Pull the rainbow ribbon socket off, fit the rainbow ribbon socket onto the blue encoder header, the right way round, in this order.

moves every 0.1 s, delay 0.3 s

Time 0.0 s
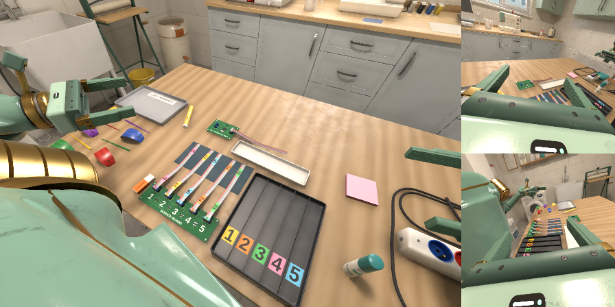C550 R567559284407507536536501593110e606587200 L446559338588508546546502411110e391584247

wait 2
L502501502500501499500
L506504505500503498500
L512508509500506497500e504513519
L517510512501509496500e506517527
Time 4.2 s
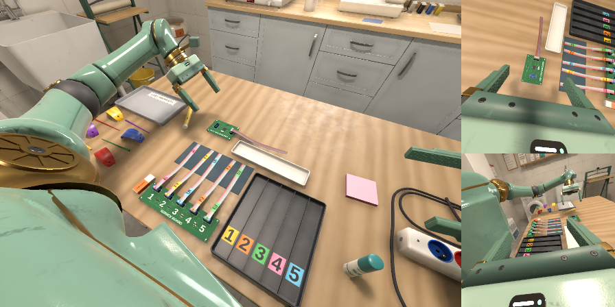C550 R567559284407507536536501593110e606587200 L483591377559572465449500414110e416561334

L534525483499500500460
L535529483
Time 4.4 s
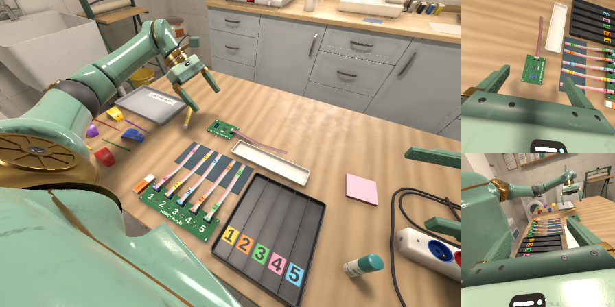C550 R567559284407507536536501593110e606587200 L484591377559573465449500414095e416561334

L529528485
L523525488
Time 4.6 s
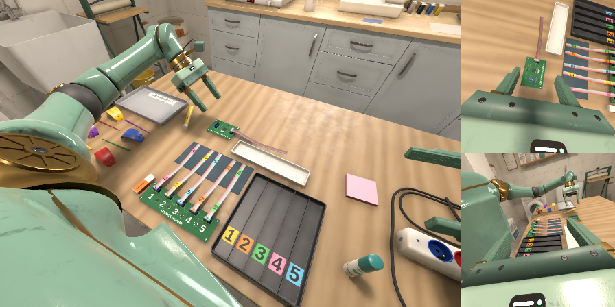C550 R567559284407507536536501593110e606587200 L488594375559573465449500414058e418563333

L516521491
L511518494
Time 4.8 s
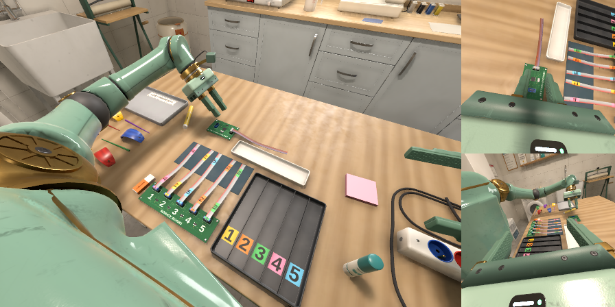C550 R567559284407507536536501593110e606587200 L496600371559573464449499414030e420568333

L506514496
L503510498
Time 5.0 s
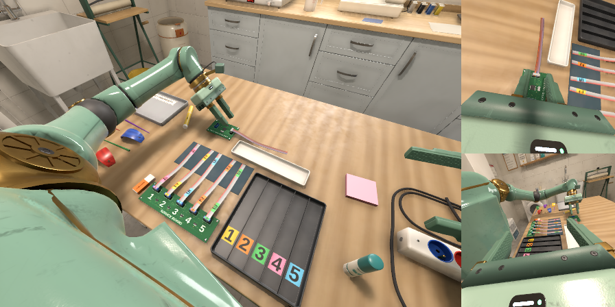C550 R567559284407507536536501593110e606587200 L501606368559572464449499414030e422572332

hold
L500501500
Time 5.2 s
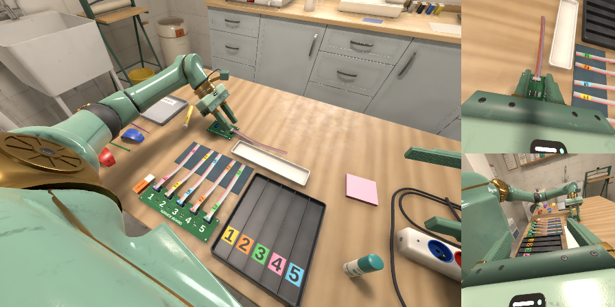C550 R567559284407507536536501593110e606587200 L503610367559572465449499414030e424574332

hold
hold
